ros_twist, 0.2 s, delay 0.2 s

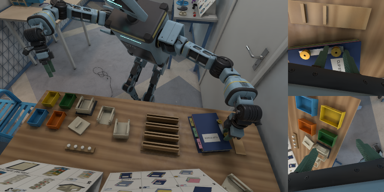R 633 -244 962, 23 34 -91, -50 -76 -41, 100. L 388 753 852, 0 0 -100, 96 29 0, 38. Base. Camera 913 569 1583, -54 -33 -78, -54 84 2

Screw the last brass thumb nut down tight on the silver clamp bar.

right_twist: {linear: {x: 0.000, y: 0.000, z: 0.000}, angular: {x: 0.00, y: 0.00, z: 0.00}}
right_gripper: {position: 0.100}
left_twist: {linear: {x: 0.000, y: 0.000, z: 0.000}, angular: {x: 0.01, y: -0.02, z: 1.96}}
left_gripper: {position: 0.038}
cmd_vel: {linear: {x: 0.000, y: 0.000}, angular: {z: 0.00}}
